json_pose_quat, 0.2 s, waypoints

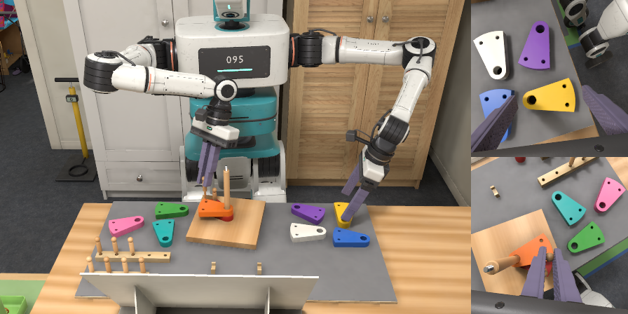R 359 -105 938, 24 -24 -94, -71 -71 0, 12. L 399 290 860, -10 -32 -94, -96 29 1, 108. Base. Camera 1426 -102 1681, -84 7 -53, 9 100 -1
{"right": {"position": [0.359, -0.105, 0.938], "rotation": [0.068, 0.910, -0.378, 0.158], "gripper": 0.012}, "left": {"position": [0.399, 0.290, 0.860], "rotation": [0.140, 0.589, -0.790, 0.099], "gripper": 0.108}, "base": [0.000, 0.000, 0.000]}

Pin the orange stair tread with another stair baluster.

{"right": {"position": [0.360, -0.105, 0.937], "rotation": [0.068, 0.910, -0.377, 0.159], "gripper": 0.000}, "left": {"position": [0.399, 0.290, 0.859]}}
